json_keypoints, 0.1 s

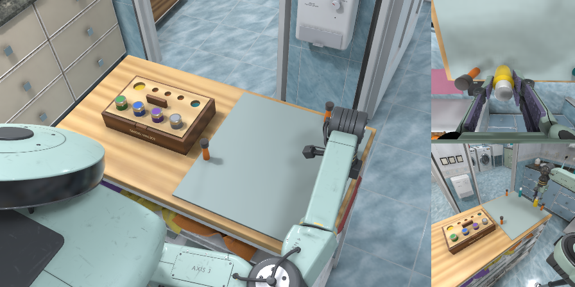R 615 -345 74, 0 0 -100, 100 1 0, 36. Base. Camera -36 -449 997, 55 36 -75, 48 -88 -8
{"arm": {"points": [614.6, -345.4, 194.3, 586.6, -345.8, 74.2, 642.9, -345.1, 74.3]}, "base": [0.0, 0.0, 0.000]}

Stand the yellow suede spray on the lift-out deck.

{"arm": {"points": [617.1, -334.2, 203.3, 607.1, -334.3, 83.3, 627.4, -334.1, 83.3]}, "base": [0.0, -0.1, 0.000]}
